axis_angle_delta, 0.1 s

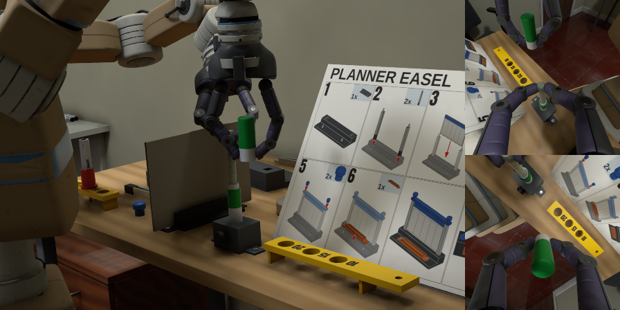R 345 -168 180, 0 0 -100, 88 -47 0, 15, tips 0 -16 145, 0 16 146. L 359 -54 181, -24 -76 -60, -96 30 0, 4, tips 0 9 145, 0 -12 146. Base. Camera -19 -1131 416, 32 92 -23, 93 -35 -7

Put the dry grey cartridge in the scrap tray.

right position: 0.0 0.0 0.0; gripper: 0.1; thumb: 0.0 3.4 -2.0; index: 0.0 -4.8 -3.7
left position: 0.1 0.3 4.2; rotation: -0.35 -0.68 -0.65 0.4; gripper: 0.0; thumb: 0.0 -3.3 -2.3; index: 0.0 4.8 -3.9
base: 0.0 0.0 0.0
